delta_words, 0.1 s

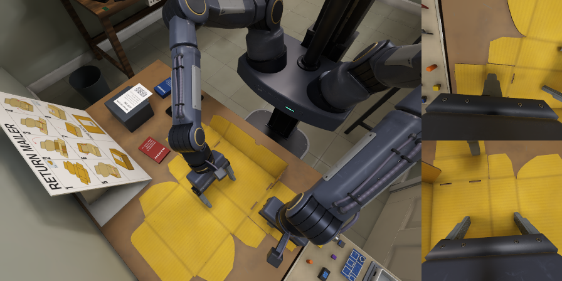R 18 625 159, 37 86 -34, -68 0 -74, 99. L 158 608 65, -6 100 7, -76 -9 65, 0. Base. Camera 643, -1 88 47, 100 2 0

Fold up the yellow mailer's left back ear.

R right 2 down 8 away 1 tipaway 0 open 1 L left 11 down 8 near 45 tipnear 3 ccw 1 tipright 3 B500500500
